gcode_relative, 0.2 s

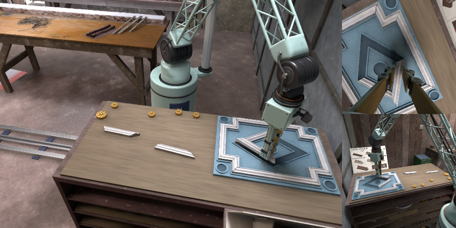R 754 153 76, 0 0 -100, 49 -87 0, 24. Base. Camera 1277 -378 786, -74 21 -64, 26 96 1

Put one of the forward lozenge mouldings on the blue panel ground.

G91 G1 X0.1 Y0.0 Z-4.1 A0.0 B0.0 C0.0 S15.3
